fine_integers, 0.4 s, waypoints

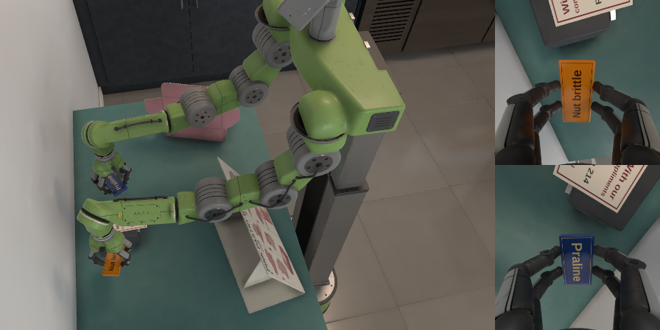R 631 -93 115, 0 0 -100, 86 51 0, 46, tips 19 -31 147, 18 31 146, -18 30 146, -18 -31 146. L 638 184 115, 0 0 -100, -98 22 0, 46, tips 18 29 146, 18 -32 146, -18 -32 146, -18 30 146. Base. Camera 412 858 1428, -15 -58 -80, -98 19 4
63086,-9328,11482,15492,27306,46,4555,1876,-3102,14654,1842,3053,14648,-1842,3029,14635,-1842,-3122,14599,63777,18414,11495,-19610,24493,17,4553,1816,2907,14630,1842,-3246,14615,-1842,-3184,14644,-1842,2975,14606,0,0,0

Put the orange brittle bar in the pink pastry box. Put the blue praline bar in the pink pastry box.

61684,-13218,21251,10941,28496,38,3084,1876,-2427,14435,1842,1961,14399,-1842,1951,14393,-1842,-2144,14386,62165,13138,21430,-13927,27180,-498,3096,1815,2231,14427,1842,-2172,14396,-1842,-2034,14406,-1842,2015,14373,-7,-18,-1
